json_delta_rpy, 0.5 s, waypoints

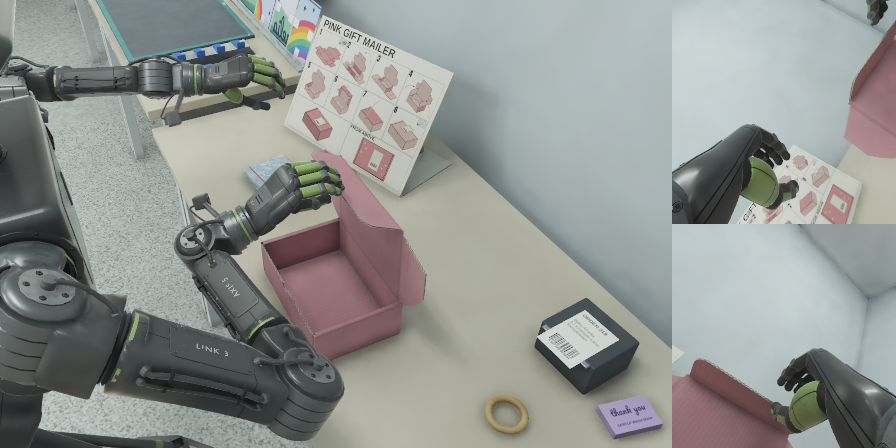R 476 -10 1098, 94 0 -34, 34 0 94, 24, tips 15 27 124, 21 66 125, 4 66 125, -13 67 121, -28 69 109. L 505 319 1081, 75 -6 -66, -59 40 -71, 30, tips 15 -24 125, 21 -69 125, 4 -70 126, -13 -70 121, -27 -72 109. Base. Camera 149 -746 1733, 32 68 -66, 90 -43 -1

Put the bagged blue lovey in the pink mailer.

{"right": {"position": {"x": 0.0, "y": 0.4, "z": 0.4}, "grip": 0.24, "thumb": {"thumb_x": 0.1, "thumb_y": -0.1, "thumb_z": 0.0}, "index": {"index_x": -0.1, "index_y": -0.3, "index_z": -0.1}, "middle": {"middle_x": 0.0, "middle_y": -0.2, "middle_z": -0.3}, "ring": {"ring_x": 0.7, "ring_y": 0.5, "ring_z": -0.1}, "little": {"little_x": 0.1, "little_y": 0.1, "little_z": 0.0}}, "left": {"position": {"x": -24.8, "y": 28.7, "z": -45.4}, "rotation": {"roll": -0.4, "pitch": 16.9, "yaw": 3.5}, "grip": 0.32, "thumb": {"thumb_x": -0.2, "thumb_y": 0.5, "thumb_z": 0.1}, "index": {"index_x": 0.0, "index_y": 0.2, "index_z": 0.2}, "middle": {"middle_x": 0.0, "middle_y": -0.3, "middle_z": 0.0}, "ring": {"ring_x": 0.0, "ring_y": 0.7, "ring_z": -0.1}, "little": {"little_x": 0.0, "little_y": -0.2, "little_z": 0.0}}}
